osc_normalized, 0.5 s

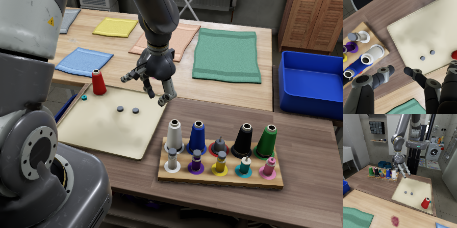R 578 27 998, 3 8 -100, 37 93 8, 23, tips 0 -26 175, 30 123 159, 0 20 176, -30 122 159. Base. Camera -98 -311 1620, 68 28 -68, 39 -92 0

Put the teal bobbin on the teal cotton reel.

[0.118, 0.699, -0.080, 0.054, -0.025, 0.094, 0.61, 0.000, 0.000, 0.000, 0.000, 0.009, -0.010, 0.000, 0.017, 0.010, 0.000, 0.008, -0.002, 0.000, 0.000, 0.000]
